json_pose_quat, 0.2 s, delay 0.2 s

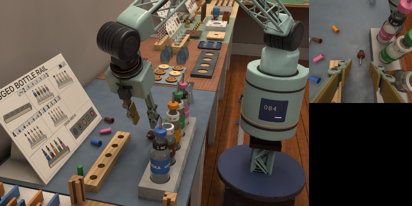R 752 -467 114, -43 6 -90, 15 99 0, 54. Base. Camera 1703 -175 665, -87 -23 -44, -26 97 0
{"arm": {"position": [0.752, -0.467, 0.114], "rotation": [0.222, -0.074, -0.972, -0.015], "gripper": 0.054}, "base": [0.000, 0.000, 0.000]}

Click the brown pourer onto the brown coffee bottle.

{"arm": {"position": [0.748, -0.466, 0.096], "rotation": [0.214, -0.074, -0.974, -0.012]}}
